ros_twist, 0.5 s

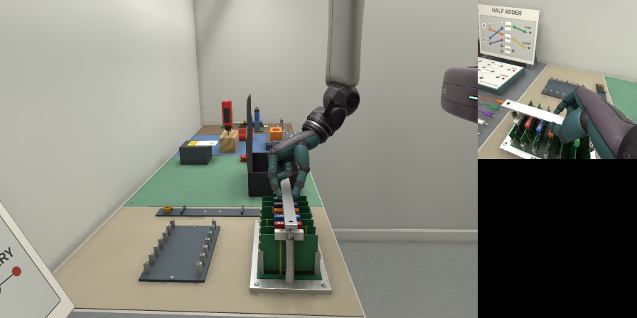R 434 3 134, -1 52 -86, 100 6 2, 7, tips 15 32 124, 15 62 125, 7 45 63, -10 42 56, -22 41 51. Base. Camera 410 644 385, 18 -95 -27, -98 -17 -3

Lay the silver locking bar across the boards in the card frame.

twist: {linear: {x: 0.000, y: 0.001, z: -0.015}, angular: {x: 0.02, y: -0.02, z: 0.00}}
gripper: {position: 0.000}
thumb: {thumb_x: 0.003, thumb_y: 0.000, thumb_z: -0.001}
index: {index_x: 0.000, index_y: 0.000, index_z: 0.000}
middle: {middle_x: 0.000, middle_y: 0.000, middle_z: 0.000}
ring: {ring_x: 0.000, ring_y: 0.000, ring_z: 0.000}
little: {little_x: 0.000, little_y: 0.000, little_z: 0.000}
cmd_vel: {linear: {x: 0.000, y: 0.000}, angular: {z: 0.000}}
